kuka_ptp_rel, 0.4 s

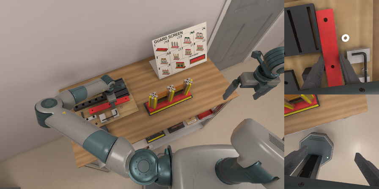R joints 108 47 -75 136 -60 100 -87, 379 -203 379, 0 0 -100, 0 -100 0, 128. L joints 95 66 -123 106 -99 66 -24, 509 469 33, -3 7 -100, -91 -41 0, 39. Torso joints 792. Base. Camera 24 229 1084, 46 3 -89, 1 -100 -3

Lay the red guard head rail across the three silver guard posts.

R: PTP_REL {A1 0.02, A2 0.03, A3 0.02, A4 0.06, A5 0.03, A6 -0.01, A7 0.03}
L: PTP_REL {A1 1.32, A2 0.68, A3 0.53, A4 0.96, A5 0.58, A6 1.57, A7 -0.13}
L: GRIP(0.1)
